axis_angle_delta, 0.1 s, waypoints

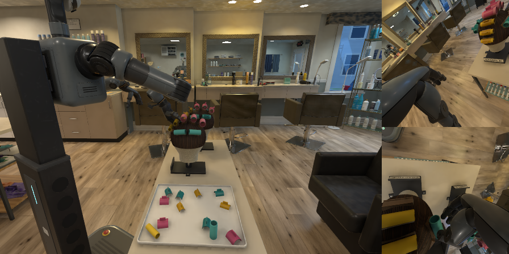R 501 -252 266, 11 -91 -39, 52 39 -76, 24, tips 16 25 123, 25 67 125, 6 65 125, -14 43 56. L 506 128 332, 0 0 -100, -100 0 0, 96, tips 17 13 122, 29 -106 123, 6 -107 125, -18 -107 121. Base. Camera -382 -857 568, 82 49 -30, 51 -86 -1

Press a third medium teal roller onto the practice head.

right position: 1.1 0.9 3.2; rotation: -0.26 -0.22 -0.94 0.4; gripper: 4.4; thumb: 0.0 -1.1 0.0; index: 0.1 1.2 0.0; middle: 0.0 1.4 0.0; ring: 0.0 -0.1 0.5
left position: 0.0 0.1 0.0
base: 0.0 0.0 0.0
